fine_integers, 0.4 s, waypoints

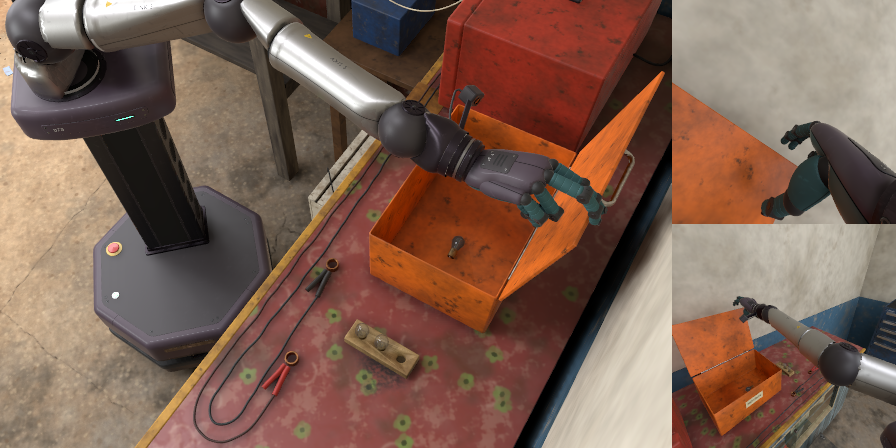R 611 701 381, 51 54 -67, 47 48 74, 81, tips 15 -1 125, 24 95 126, 6 95 125, -10 40 66, -21 39 60. Camera 1017 353 1137, -52 6 -85, 20 98 -5
61133,70140,38126,9863,24343,10932,8102,1467,-132,12453,2407,9479,12568,640,9461,12543,-966,3992,6588,-2103,3922,5954

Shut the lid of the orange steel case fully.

62069,71084,35005,9870,24346,10937,7946,1469,118,12504,2403,9493,12566,638,9319,12543,-973,4074,6497,-2165,3920,5893
